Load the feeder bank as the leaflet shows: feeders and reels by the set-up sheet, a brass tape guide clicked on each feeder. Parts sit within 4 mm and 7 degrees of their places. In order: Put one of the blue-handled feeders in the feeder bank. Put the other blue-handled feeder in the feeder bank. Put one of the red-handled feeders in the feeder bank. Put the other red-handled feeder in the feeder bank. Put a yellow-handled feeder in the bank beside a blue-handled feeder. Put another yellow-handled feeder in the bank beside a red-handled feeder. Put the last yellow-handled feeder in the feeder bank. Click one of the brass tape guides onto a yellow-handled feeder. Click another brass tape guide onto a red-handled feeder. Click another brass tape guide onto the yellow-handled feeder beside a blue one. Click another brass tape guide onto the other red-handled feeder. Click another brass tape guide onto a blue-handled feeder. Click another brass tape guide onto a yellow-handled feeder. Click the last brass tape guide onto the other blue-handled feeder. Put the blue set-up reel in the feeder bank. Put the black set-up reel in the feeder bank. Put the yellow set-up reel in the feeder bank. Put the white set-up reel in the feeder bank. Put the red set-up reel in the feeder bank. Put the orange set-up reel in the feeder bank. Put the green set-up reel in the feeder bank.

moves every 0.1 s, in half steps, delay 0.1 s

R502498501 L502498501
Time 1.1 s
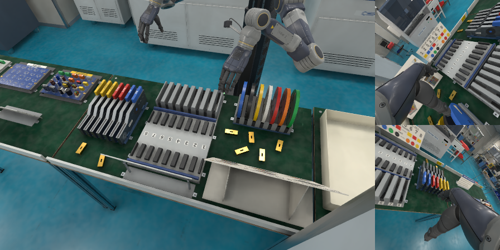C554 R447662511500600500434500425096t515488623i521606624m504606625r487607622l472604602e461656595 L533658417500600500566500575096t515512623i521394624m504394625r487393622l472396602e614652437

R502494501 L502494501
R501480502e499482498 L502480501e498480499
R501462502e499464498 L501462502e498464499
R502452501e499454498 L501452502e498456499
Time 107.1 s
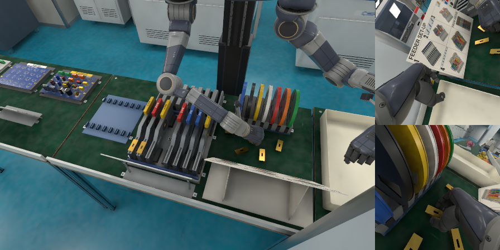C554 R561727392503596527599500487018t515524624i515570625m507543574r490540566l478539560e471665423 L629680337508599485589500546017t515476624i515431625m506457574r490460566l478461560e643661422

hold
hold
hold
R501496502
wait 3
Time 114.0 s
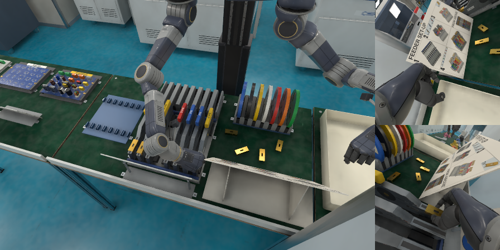C554 R496710355509596527595500468008t516531624i515562625m507545563r490543556l478542551e452651421 L629680337508599485589500546017t515476624i515431625m506457574r490460566l478461560e643661422

R499488504
hold
hold
hold
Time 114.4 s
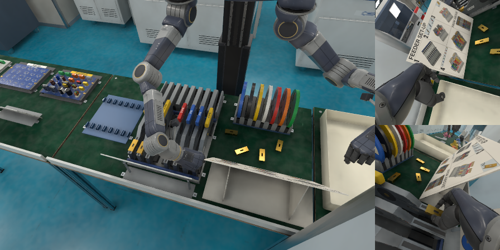C554 R496709355509596527595500467008t515531624i515562625m507545563r490543556l478542551e450650421 L629680337508599485589500546017t515476624i515431625m506457574r490460566l478461560e643661422

hold
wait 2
R499498502t502519494i503482494 L485504511500504500500
R499500502t500499500i500499500 L470512518502510499500
R499500502t500498500i500501500 L452522527504516501500
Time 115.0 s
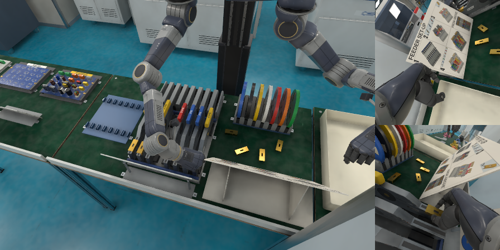C554 R496709355510596527595500467008t515531624i515563625m507545563r490543556l478542551e450650421 L628681337508599485589500545017t515476624i515431625m506457574r490460566l478461560e643661423

R499494502t500498500i500502500 L437530534504520501500
R499480504t500498500i500503500 L426536539504524501500
R497464505 L421538543506526500500e480524508
R484444509t500497500i500501500m500499502r500499502l500499501 L419538544507526502500e481522508
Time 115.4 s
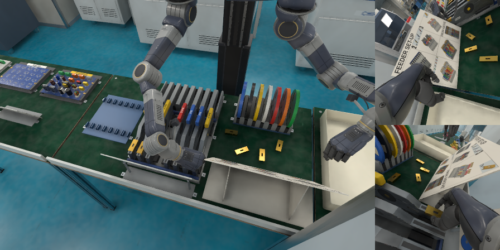C554 R496708355510596526595499467012t515528624i515566625m507545563r490543556l478542551e450650421 L615687344506599487595499531017t515476624i515431625m506457574r490460566l478461560e638667425

R467430514m500499506r500498504l500499504 L419538544507526502500
R447430525i500501500m500498507r500499503l501497504 L419540544507528502500
R430442538500504500500m500498505r500499506l501499505 L419540544507528502500
R418464546494514506500m500499504e433498567 L417538544507526502500
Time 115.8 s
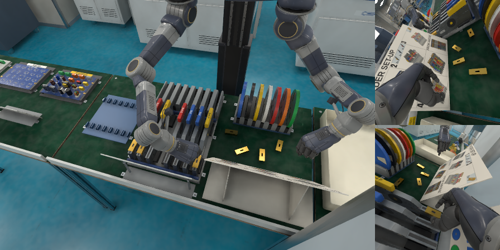C554 R489694357509596526595500467015t515525624i515567625m507544568r490541559l478540554e443646425 L598696353503600492599498511017t515476624i515431625m506457574r490460566l478461560e633672427

R411486552488524510500r500499505l500500503e429508589 L417538544506526500500
R411500557490524509500m500500502r500500502e443516593 L419538544506526500500
R410504555492522509500m499501502r500500502l500500502e458516588 L421540543507526502500
R411506552492520509500l501500501e466514586 L434546537506524500500
